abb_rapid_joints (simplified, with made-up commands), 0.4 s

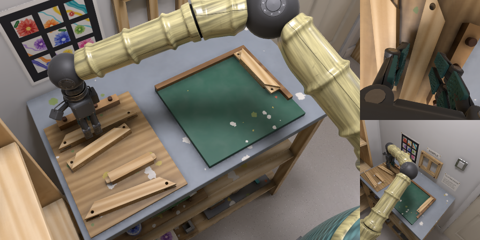R joints 116 4 59 76 -55 -71 -21, 809 161 56, -1 1 -100, 98 -18 -1, 47. Torso joints 481. Base. Camera 232 304 890, 41 -36 -84, -66 -75 0
MoveAbsJ [115.9,3.5,59.2,75.5,-55.4,-71.4,-20.8], v10, fine, tool0;
g_MoveTo 47.3;
Set_torso [480.6];
Set_base [0.0,0.0,0.0];

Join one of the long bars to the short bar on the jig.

MoveAbsJ [115.3,3.3,58.6,75.6,-55.7,-70.4,-20.7], v40, fine, tool0;
